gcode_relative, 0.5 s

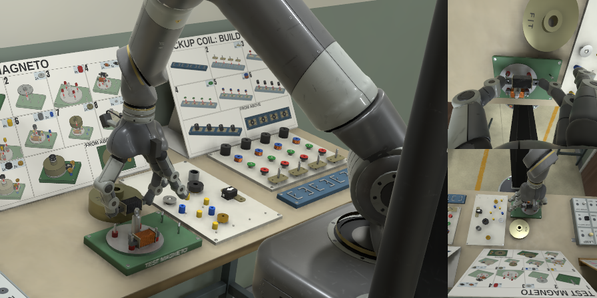R 575 39 83, 2 0 -100, -1 -100 0, 66, tips 0 -46 176, 30 105 171, 0 43 178, -30 108 170. Camera -412 871 778, 62 -68 -40, -70 -71 11

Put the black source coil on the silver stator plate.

G91 G1 X-5.0 Y6.9 Z-9.3 A0.1 B0.1 C0.4 S51.0
